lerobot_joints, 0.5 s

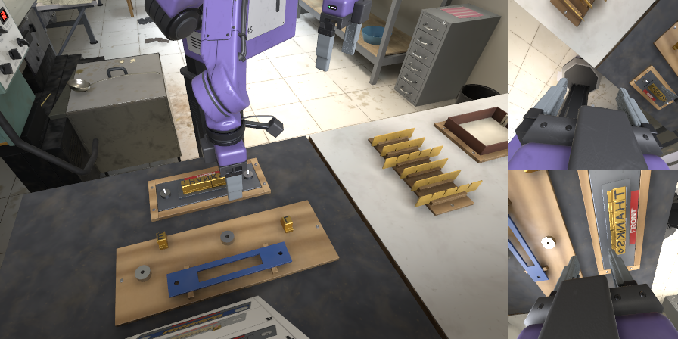R joints 147 -8 -32 121 49 -47 78, 398 -397 69, 0 0 -100, -87 50 0, 56. L joints 130 3 73 85 102 98 -137, 415 -81 231, 0 0 -100, 0 -100 0, 94. Torso joints 692. Base. Camera 720 -666 526, -48 51 -71, 73 68 -1
{"right_j1.pos": 147.4, "right_j2.pos": -8.3, "right_j3.pos": -31.7, "right_j4.pos": 120.7, "right_j5.pos": 49.1, "right_j6.pos": -47.1, "right_j7.pos": 78.4, "right_grip.pos": 60, "left_j1.pos": 130.1, "left_j2.pos": 2.7, "left_j3.pos": 72.9, "left_j4.pos": 85.4, "left_j5.pos": 101.6, "left_j6.pos": 98.1, "left_j7.pos": -136.6, "left_grip.pos": 100, "t1.pos": 691.8, "forward.pos": 0.0, "left.pos": 0.0, "turn_left.pos": 0.0}

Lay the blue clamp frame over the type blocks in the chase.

{"right_j1.pos": 129.1, "right_j2.pos": 7.0, "right_j3.pos": -37.1, "right_j4.pos": 83.8, "right_j5.pos": 47.3, "right_j6.pos": -62.8, "right_j7.pos": 88.0, "right_grip.pos": 60, "left_j1.pos": 130.1, "left_j2.pos": 2.8, "left_j3.pos": 72.9, "left_j4.pos": 85.5, "left_j5.pos": 101.6, "left_j6.pos": 98.1, "left_j7.pos": -136.6, "left_grip.pos": 100, "t1.pos": 692.0, "forward.pos": 0.1, "left.pos": 0.0, "turn_left.pos": 0.0}
